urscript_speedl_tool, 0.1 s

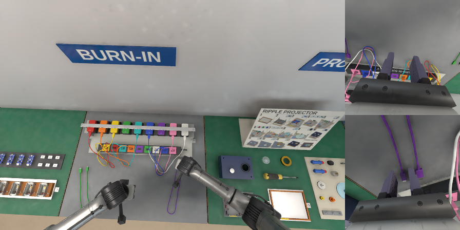R 66 916 29, 0 100 -1, -94 0 35, 28. L -214 789 -75, 0 100 0, -100 0 4, 38. Base. Head 0 69. Camera 943, 0 93 36, 100 0 0

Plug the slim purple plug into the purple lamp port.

speedl(in_tool([0.000, 0.004, 0.039, 0.00, 0.00, 0.00]), a=5) # right
rq_move(194) # right
speedl(in_tool([0.000, 0.000, 0.000, 0.00, 0.00, 0.00]), a=5) # left
rq_move(152) # left
set_base([0.000, 0.000, 0.00])
set_head([0.00, 0.00])
